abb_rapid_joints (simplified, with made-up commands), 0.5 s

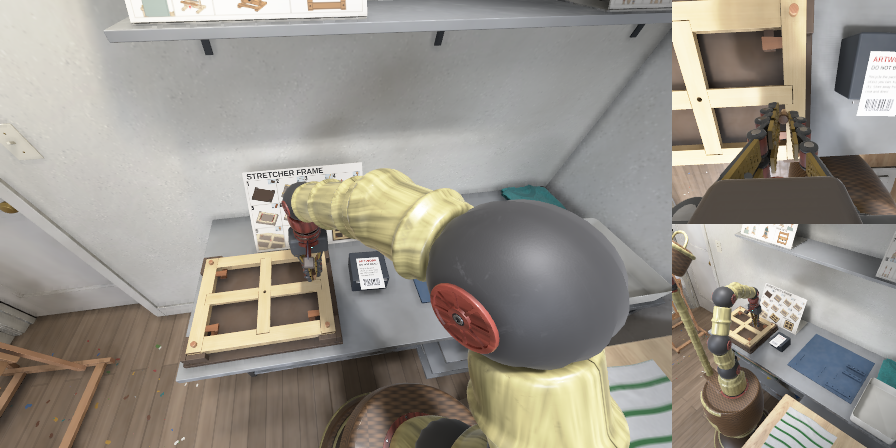R joints -32 -4 32 98 -1 54 25, 445 255 961, 0 -2 -100, 14 -99 2, 12. Torso joints 119. Base. Camera 54 193 1608, 66 -1 -75, -1 -100 0
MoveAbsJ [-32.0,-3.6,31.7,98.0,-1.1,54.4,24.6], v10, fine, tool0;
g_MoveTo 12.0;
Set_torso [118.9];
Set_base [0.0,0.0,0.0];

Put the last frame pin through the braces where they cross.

MoveAbsJ [-44.4,7.9,30.3,87.2,-0.1,54.7,36.5], v300, fine, tool0;
g_MoveTo 0.0;
